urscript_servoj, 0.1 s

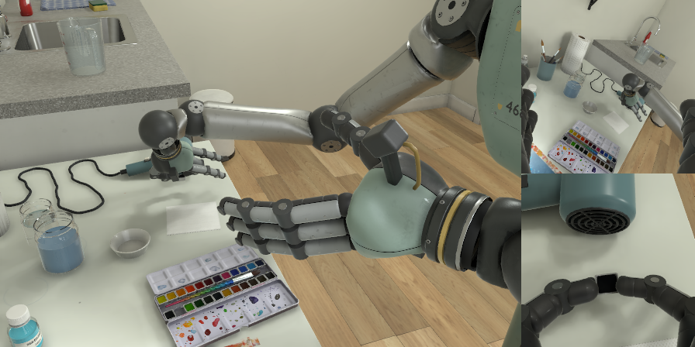R joints 24 32 5 74 -32 -108 -160, 514 -604 40, -23 -55 -80, -97 18 15, 13, tips 0 -17 129, 23 97 134, 0 14 131, -23 96 134. L joints 28 51 -19 138 -38 -8 -170, 493 31 400, 48 -87 -7, -80 -47 37, 126, tips 0 76 145, 23 -74 147, 0 -74 147, -23 -74 147. Torso joints 680. Camera 647 400 630, -27 -82 -51, -95 32 0
servoj([0.4206, 0.5590, 0.0798, 1.2907, -0.5620, -1.8929, -2.7968]) # right
rq_move(228) # right
set_thumb([0.000, -0.017, 0.129]) # right
set_index([0.023, 0.097, 0.134]) # right
set_middle([0.000, 0.014, 0.131]) # right
set_ring([-0.023, 0.096, 0.134]) # right
servoj([0.4968, 0.8822, -0.3342, 2.4071, -0.6617, -0.1343, -2.9636]) # left
rq_move(0) # left
set_thumb([0.000, 0.076, 0.145]) # left
set_index([0.023, -0.074, 0.147]) # left
set_middle([0.000, -0.074, 0.147]) # left
set_ring([-0.023, -0.074, 0.147]) # left
set_torso([0.680])

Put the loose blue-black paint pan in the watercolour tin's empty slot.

servoj([0.3567, 0.5563, 0.1037, 1.3974, -0.6657, -1.8551, -2.8222]) # right
rq_move(235) # right
set_thumb([0.000, -0.016, 0.128]) # right
set_index([0.023, 0.096, 0.134]) # right
set_middle([0.000, 0.012, 0.130]) # right
